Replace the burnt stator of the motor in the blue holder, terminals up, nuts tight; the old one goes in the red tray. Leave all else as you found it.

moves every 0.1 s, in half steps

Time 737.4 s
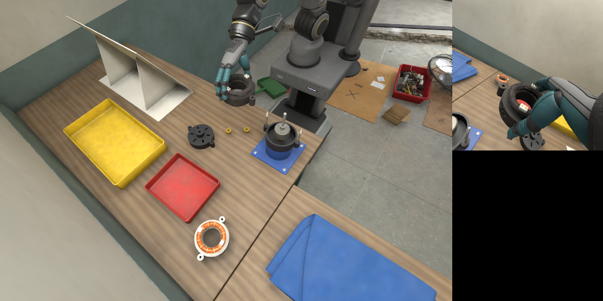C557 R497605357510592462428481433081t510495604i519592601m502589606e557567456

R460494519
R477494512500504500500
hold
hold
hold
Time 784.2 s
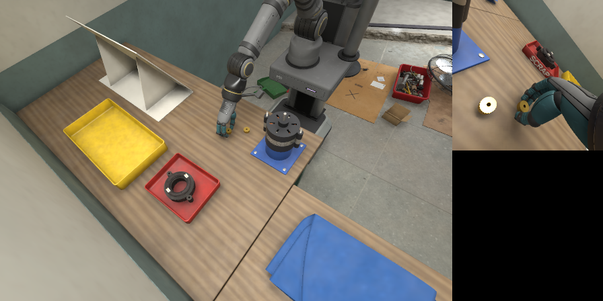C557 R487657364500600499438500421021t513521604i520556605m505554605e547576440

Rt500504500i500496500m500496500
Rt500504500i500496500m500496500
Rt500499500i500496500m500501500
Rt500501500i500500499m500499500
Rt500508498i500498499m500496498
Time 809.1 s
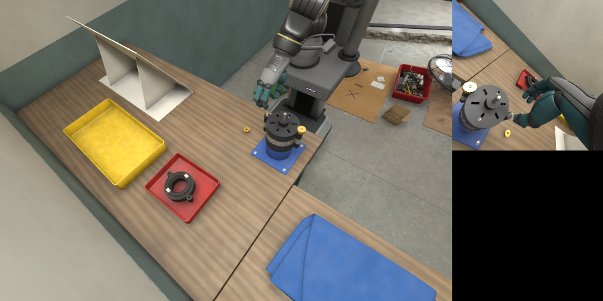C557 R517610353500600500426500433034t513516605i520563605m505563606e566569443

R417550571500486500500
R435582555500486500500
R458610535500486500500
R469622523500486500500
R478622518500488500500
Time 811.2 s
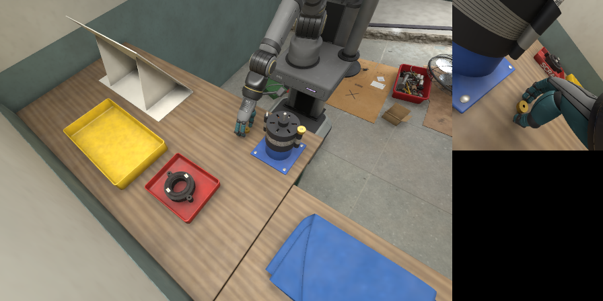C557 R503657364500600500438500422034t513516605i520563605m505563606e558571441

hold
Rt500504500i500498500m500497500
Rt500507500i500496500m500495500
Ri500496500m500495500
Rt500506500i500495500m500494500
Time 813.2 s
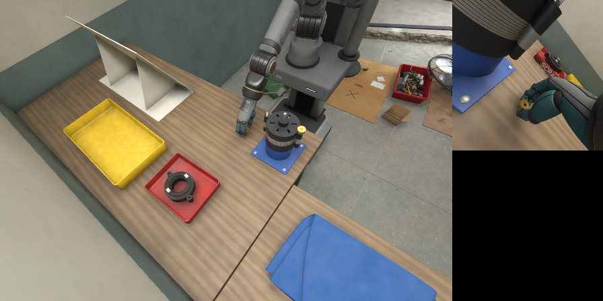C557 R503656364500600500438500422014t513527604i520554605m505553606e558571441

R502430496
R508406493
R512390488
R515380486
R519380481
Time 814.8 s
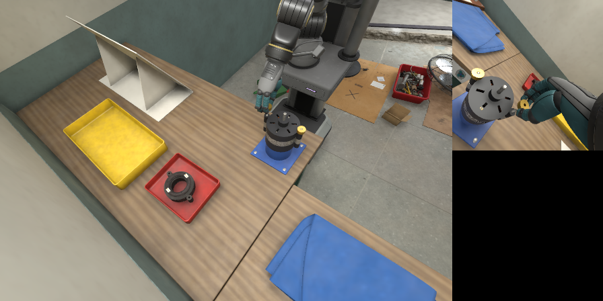C557 R517616352500600500438500422014t513527605i520554605m506552605e564568445

R500510504
R500514504
R499516505
R499516503
R498514501
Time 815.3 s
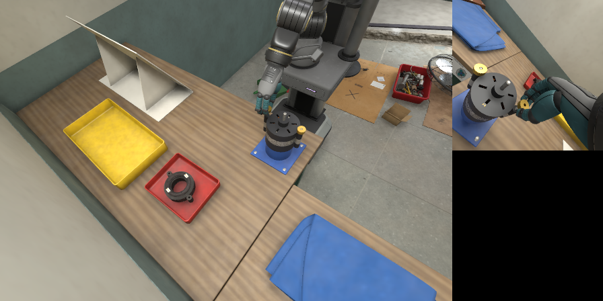C557 R518620352500600500438500422014t513527605i520554605m506552605e565568446

R498512501
R498512501
R498512501
R498512501
hold
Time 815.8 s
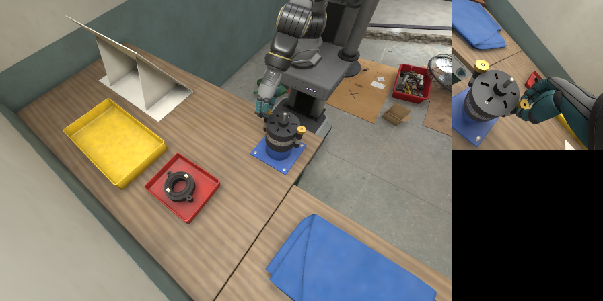C557 R518622352500600500438500422014t513527605i520554605m506553605e565568446

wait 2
Rt500509498i499496499m499495498
Rt500503499i500499499m500498499
Rt500499500i500501500m500501500
Rt500499500i500501500
Rt500498500i500502500m500502500
Rt500498500i500502500m500502500
Rt500493500i500506500m500506500
Rt500494500
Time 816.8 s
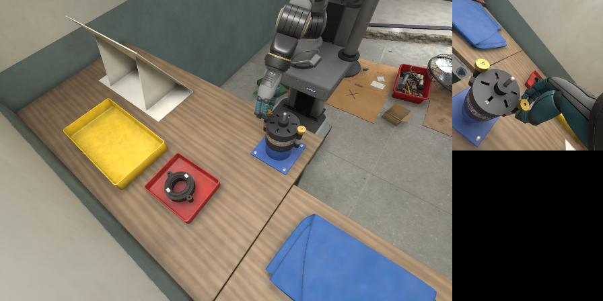C557 R517623352500600500438500422024t513522605i520560605m506558606e565568446

Ri500503500
Ri500499500m500501500
R501500502
R508498509
R512498521
R497496534
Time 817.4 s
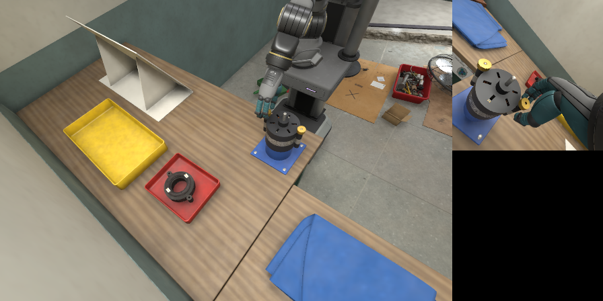C557 R519622354500600500438500422029t513519605i520561605m506560606e565568447

R474498539
R452500505i499494500
R448500464i498490499
R475500438
R508502446i500499500
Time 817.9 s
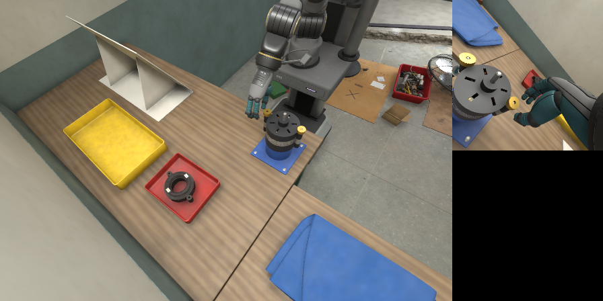C557 R512622352500600500438500422028t513519605i520558605m505560606e562570443

R535500461i500501500
R544500469
R561500496t508503500i500501500
R570498528t515507500
R534498549t513511499
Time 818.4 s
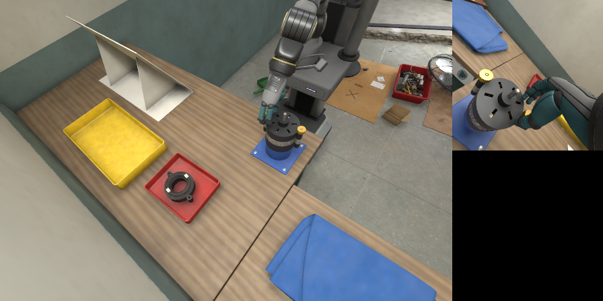C557 R521623349500600500438500421030t511517605i520559605m505560606e565569443

R490498553t503503500
R454500548t498500500
R439502546502502499500m498494498
R438502509m498489497
R444500466i497491499
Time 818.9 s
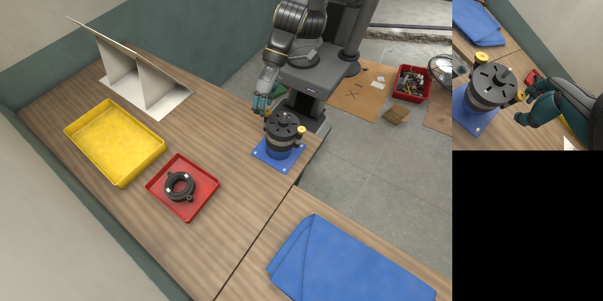C557 R515622357500600500438500422029t513519604i521563606m505560605e565567449

R476500440m500499500
R508502446i500499500m500501501
R533500462
R543500467
R561500496t508502501
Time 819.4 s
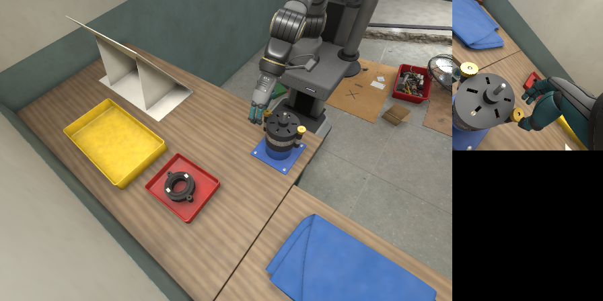C557 R514623348500600501438500422032t501514603i520559605m505559605e563571440

R570498528t515506502
R538498547t516511501
R490498553t503504500
R454500548t499500500
R442502547t497499500
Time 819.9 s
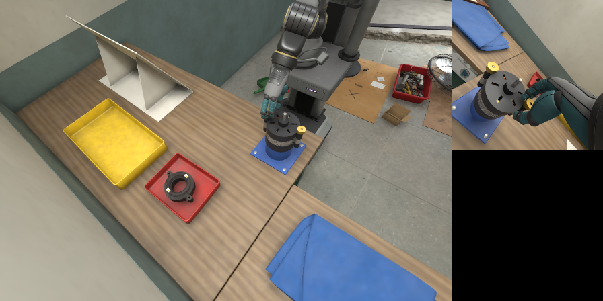C557 R521622354500600499438499421032t515520605i521561606m507568607e566567449

R440502508t498499500m498489498
R444500466i497491499e483524440
R474500441m500499499
R509500448i500499500m500501500
R533500462
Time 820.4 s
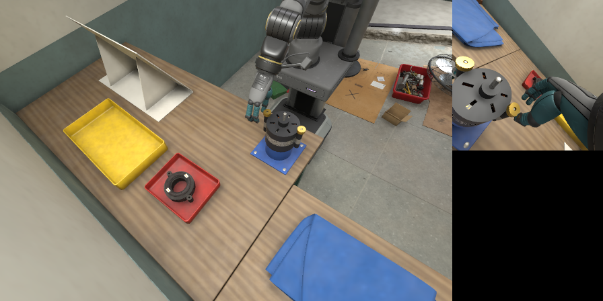C557 R512623350500600501438501422028t510518605i520559605m505558605e564570441

R543498467
R560500495t508502500m500501500
R568500527t515507500
R534500549t512511499
R490498553t502503500
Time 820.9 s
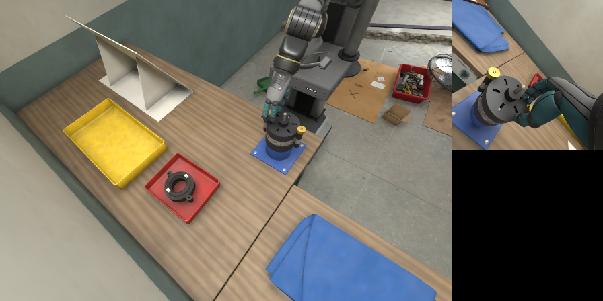C557 R523623351500600500438500422028t515519604i520559605m505560605e567568446

R456500547t498500500
R440502548m499494499
R441500510m499489498
R444500466i497491499
R476500440m500499500
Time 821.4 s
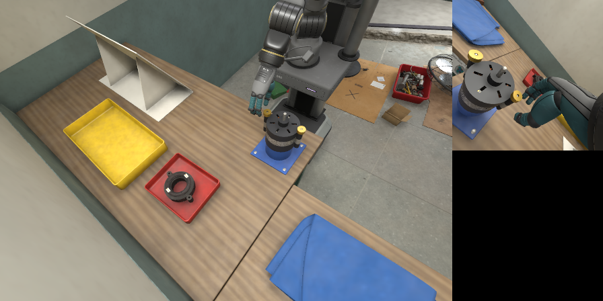C557 R513622355500600500438500422027t513519604i520560606m506558605e565568446

R508502446i500499499
R533500462
R543498467i500501500m500501500
R560498495t509503501
R568498527t515507501
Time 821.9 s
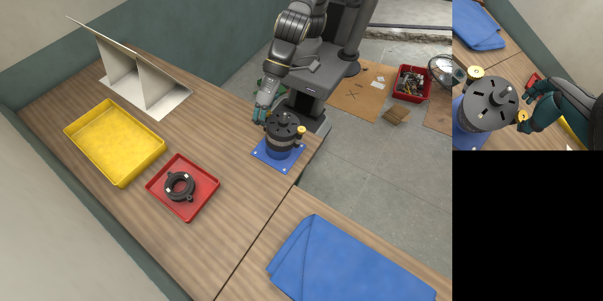C557 R518623347500600500438500422036t505511604i520560605m506559605e565571440

R534500549t512511500
R490500553t502503500
R454500548t498500500
R440502548m498495499
R439500511m497490498
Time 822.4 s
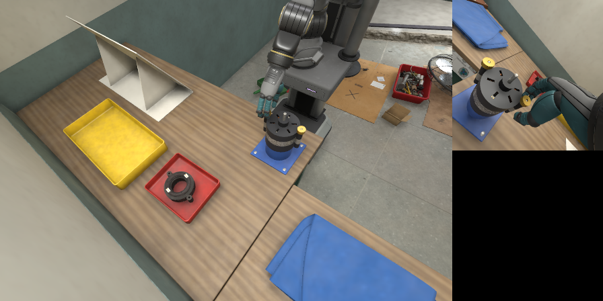C557 R518623356500600499438499421033t514519605i522567606m506563606e566567449

R444500466i498491499
R475500438m500499500
R508502446i500499500
R533500462
R544498469
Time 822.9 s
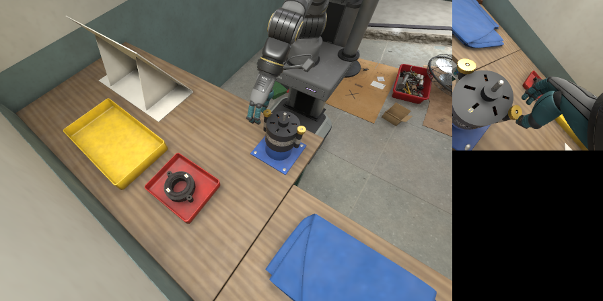C557 R513623349500600501438501422030t505517604i520559605m505559605e564571440

R560500495t509502500
R570500528t515507501
R534500549t512511500
R488498554t502503500
R454500548t498500500
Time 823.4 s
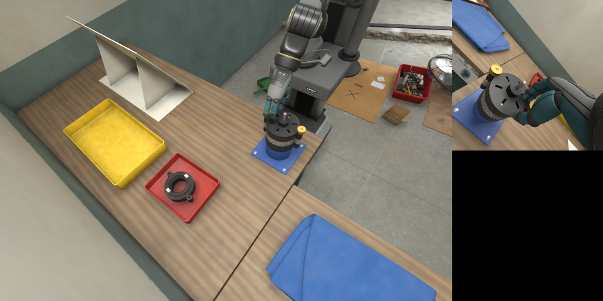C557 R523623353500600499438499421029t515520605i520559605m507565606e568567447

R440500548
R441500510m498490498
R445500463i498491499
R475500438m500499500
R508502446i500499500m500501500
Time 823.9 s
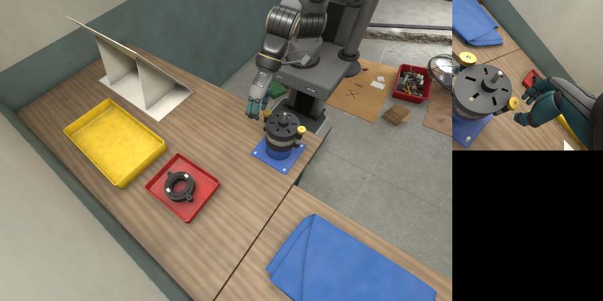C557 R512623351500600500438500422027t513519605i520559605m505558605e564570442

R533500462
R544498469
R560500495t509502500
R570500528t515506501
R536500548t514511500
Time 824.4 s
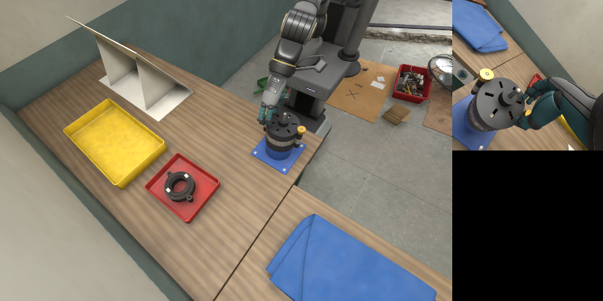C557 R521623348500600500438500422031t511516605i520559605m505560605e567569442

R493498551t503504500
R472500531t499501500
Rt497499500m499494499
R488500512m498490498
Rm499489498
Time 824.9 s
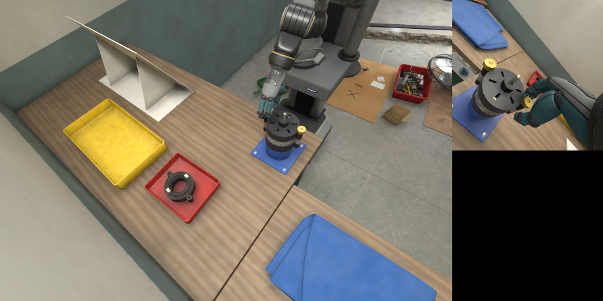C557 R520623354500600499438500421032t513520604i521562606m506567606e567567448

Rm499488497
Ri498495499m500487497
Rm500487497
Ri498493499m500487497
Rm500487496
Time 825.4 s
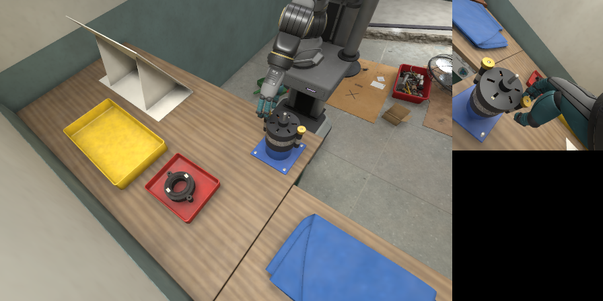C557 R519623354500600499438500422032t513519604i521564606m505563606e567567448

Ri498492499m500487496
Ri498491499m500486496
R501500509i498490498
R488500523i498489498m500486495
R472500535
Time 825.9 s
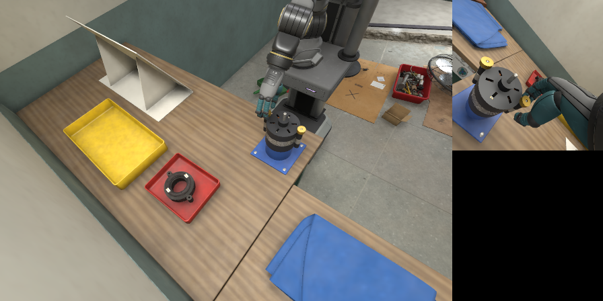C557 R519623355500600499438499422030t513519604i520564606m505559606e567567448

R456500508i498487498
R449500465i498485497m500502501e486524441
R473500439i500493498m500509503
R505502446i501504501m500510504
R532500460i501507502
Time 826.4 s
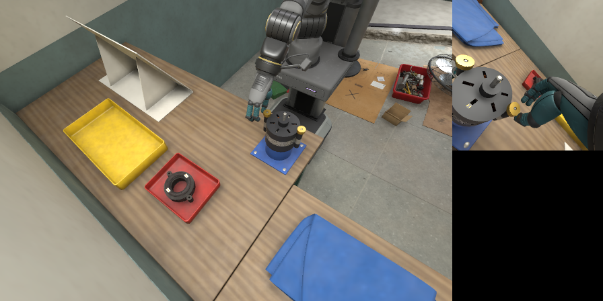C557 R512623350500600501438501422024t511518604i519552604m505556604e565571440

R542498465i501507502m500503501
R558500491t508502501
R569500526t514507501
R539500549t513512500
R495502554t506505499
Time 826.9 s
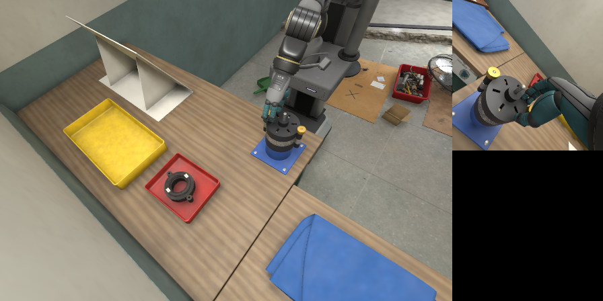C557 R523623351500600500438500422027t514520605i520559606m505560605e569568445

R459502548
R441502549t498499500
R438502514t497498501m498489498
R439500469i497492499m499492498
R471500440t498499500i499494499m500498500
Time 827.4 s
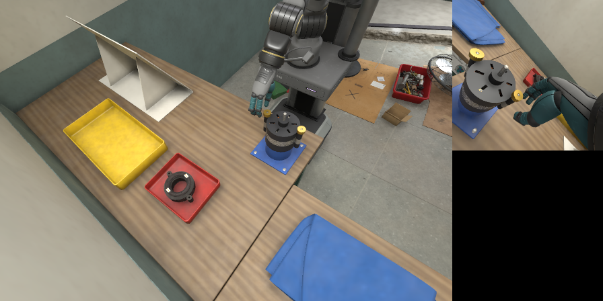C557 R513623355500600500438500422028t514519605i520561606m505558605e566568445

R505500446i500498500m500501501
R530500461
R542498465i500501500m500501500
R558500491t508502501
R571498525t514506501
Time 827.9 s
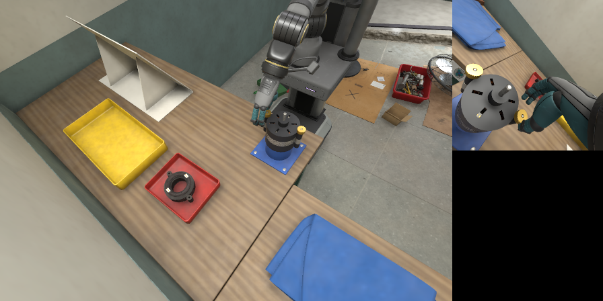C557 R517624347500600500438500422037t501510604i520560605m505559605e567571439

R542498547t516512500
R507500550t508506499i501493499
R485500533t501506499i501503500m500495499
Rt498510498i500507500m499488497
Rt498514497i499503500m498483496
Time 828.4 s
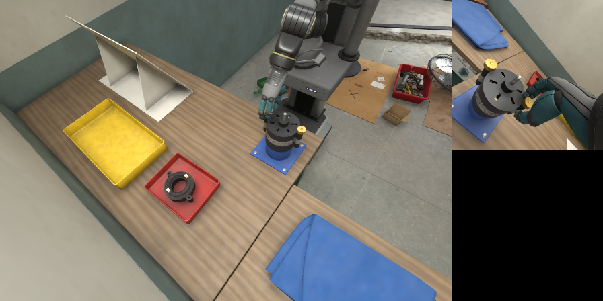C557 R520623354500600500438499422030t515524604i520567606m506566607e568567447

Rt499512497
Rt500509497i499496499m500484495
Rt499486503i500492500m501497499
R497500495500488500500i501491500
R489500486500474500500i500490500
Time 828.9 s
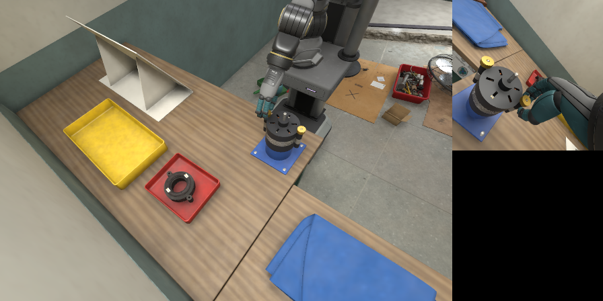C557 R519623354500600500438500421026t513525604i520565606m505562606e568567447

R487500482500462500500i500490499m501496499
R489500486500460500500i500492499
R493498492499470498500i500496499m500499500
Rm499501500
Ri501500499
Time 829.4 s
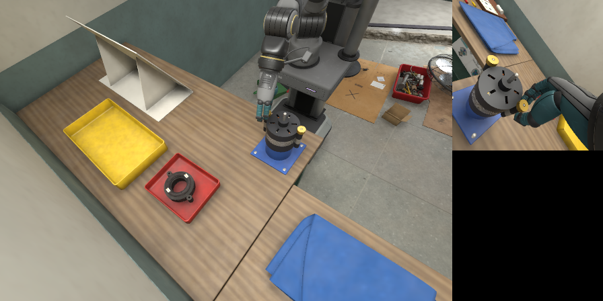C557 R517624352500600500458500409025t513519605i519555605m506559605e564569444

Rt500503500i501497500m500498500
Rt500506500m500495500
Ri500498501
Rt500506500i500497501m500495500
Rt500500499i500496500m500495500
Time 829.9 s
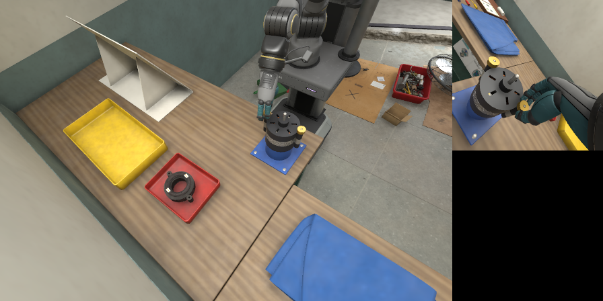C557 R517623352500600500459500409018t513523605i520553606m505554605e564569444

Ri500501500m500495500
Rm500495500
Rm500497500
Rt501510498i499493498m500497498
Rt501518495i498488497m500493496
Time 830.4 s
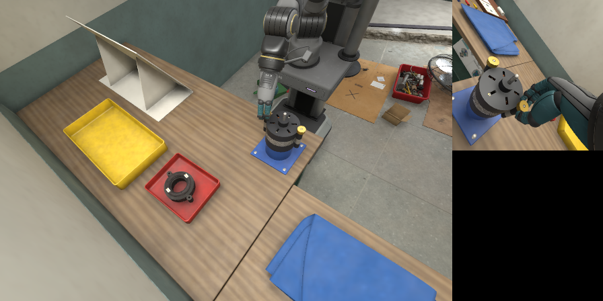C557 R517623352500600500458500409016t513523604i520552605m505550606e564569444

Rt501519494i498488496m499492495
hold
Rt502518494m499492496
R498500501500510500500t502519494
R498500501500522500500
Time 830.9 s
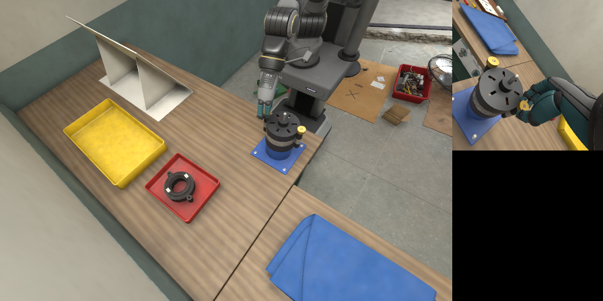C557 R517623352501600500456500410013t513525604i520550605m505549604e564569444

R498500501500530500500t502520493i498489496
R498500501500534500500m500492496
R498500501500534500500t503521493m500491496
R498500501501534502500
R498500501501534502500t505521492i497488496
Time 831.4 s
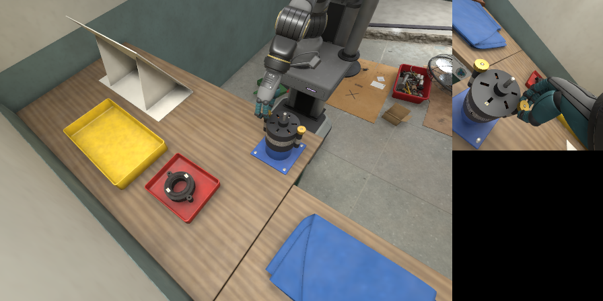C557 R517623352500600500435500424012t510526604i521550605m505550605e567569443

R497500499500534500500t506521492m500490496
R497500499500534500500t507524491i496486495m500489495
R497500499500532500500t507524490
R498500501500524500500
hold
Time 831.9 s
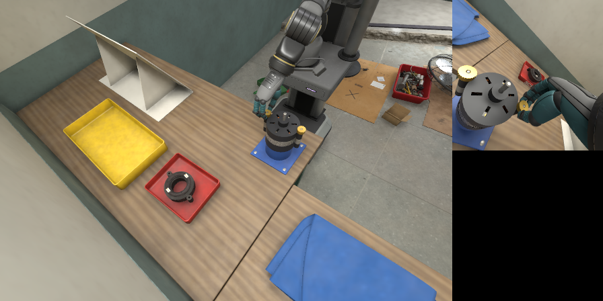C557 R517623352500600499420500440012t510526604i519551606m506549605e570570441

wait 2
Rt509524490i498485494
hold
R499500498500506500500
R501500497500516500500e514508485
R501500497500526500500
R501500497500532500500
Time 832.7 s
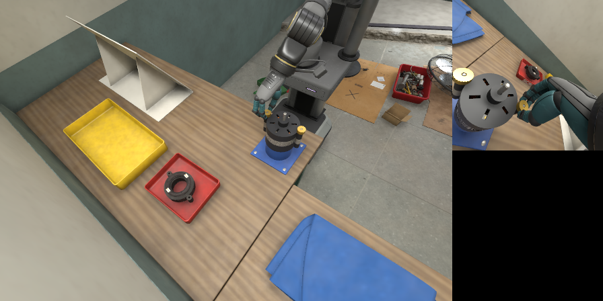C557 R517623352500600500416500446011t510526604i520550606m506548604e572571439

R501500497500530500500t510525490
R501500497500520500500
hold
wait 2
R499500498
hold
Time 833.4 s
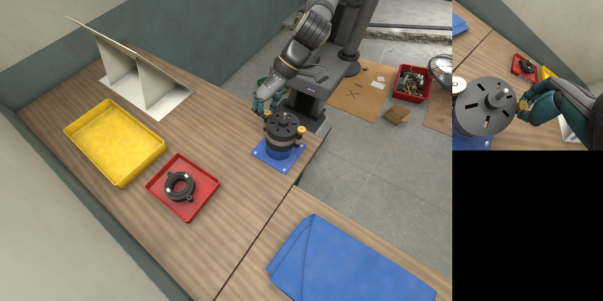C557 R517623352500600500409500458011t510525604i520550606m506548604e573572436

Rt511525489
R499500498
Rt508517494i498490496m499494497
R499500498t501504499i499498499m500499499
Rt499500500i500501500m500501500
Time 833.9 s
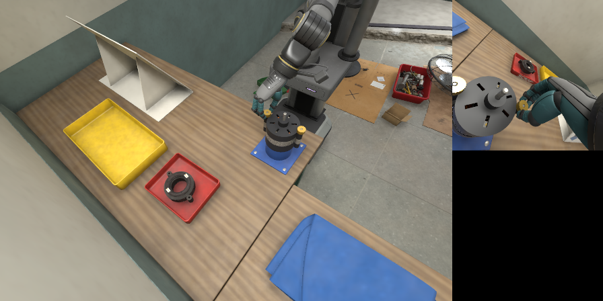C557 R517623352500600500409500458012t511525604i521551606m506548604e573572437

Rt499499500i500501500m500502500
Rt500499500i500502500m500502500
Rt501498500i500503500m500502500
Rt502494500i500508500m500508500
Rt503490500i500510500m500513500
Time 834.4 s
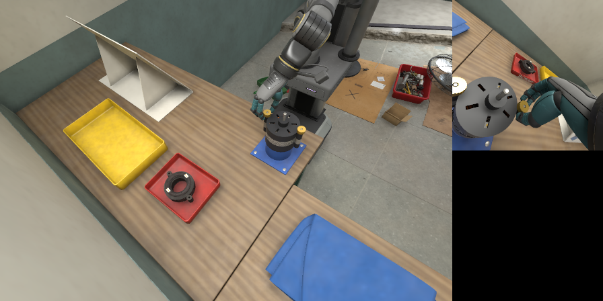C557 R517624352500600500409500458024t511520604i521557606m506555605e573572436

Rt502493500m500510500
Rt501498500
hold
Rm500500501
R498494501
R500476500500498500500
R500456500500494500500
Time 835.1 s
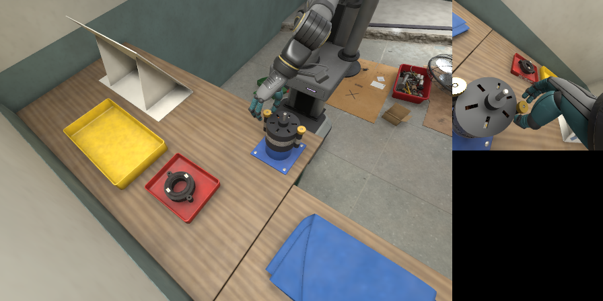C557 R517623352500600500409500458034t512516604i521563606m506563606e573572437

R500442500500480500500
R498440501500468500500
R496438509500460500500
R499438522499458498500t501496501i499503500m500504500
R498440548499462498500t501491501i499509500m500510500
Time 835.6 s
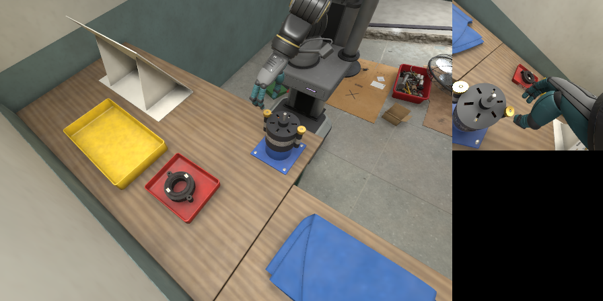C557 R517610353500600500420500440035t512515604i520564606m506563606e570569442

R498444574500466500500t500486500i500514500m500515500
R498446594500472500500t500485500i500514500m500514500
R499450599502476499500
R498458583502480499500
R497472558502486499500
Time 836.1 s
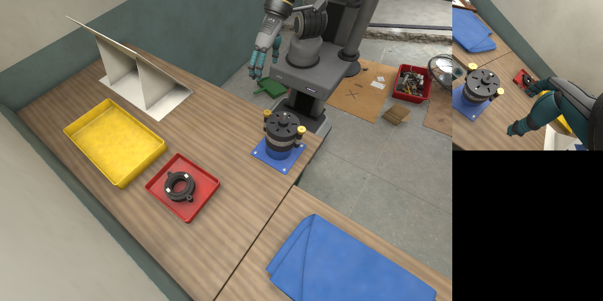C557 R517599371500600499435499424069t513498605i520580606m506580606e567564461

R497486530
R498494513
hold
hold
hold
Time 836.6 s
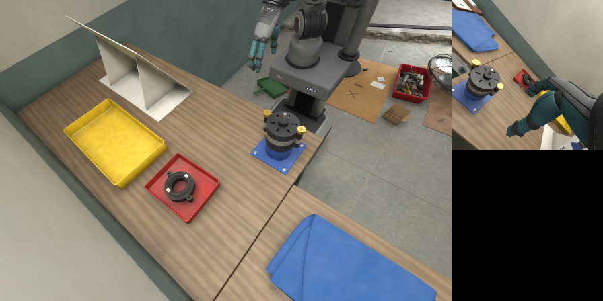C557 R517597375500600500437500422070t513497605i520580606m506580606e567564465

hold
hold
hold
hold
hold
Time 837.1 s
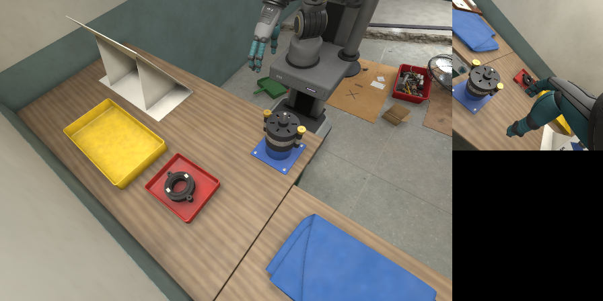C557 R517597374500600500437500422070t513497605i520580606m506580606e567564465

done
